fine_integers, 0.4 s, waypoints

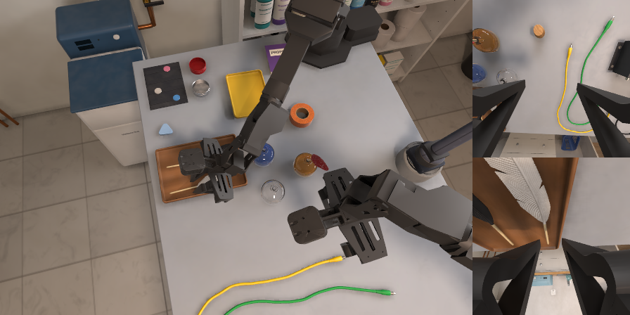R 571 -124 42, 65 -4 -76, 6 100 0, 28. L 342 87 185, 2 2 -100, 4 100 3, 66. Camera 562 123 772, -14 -36 -92, -94 33 2
57112,-12417,4214,795,24376,-273,2761,34175,8687,18543,695,31206,388,6600

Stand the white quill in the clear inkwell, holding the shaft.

57685,-13392,1935,871,24389,-274,1721,34184,8683,18522,694,31201,381,6600
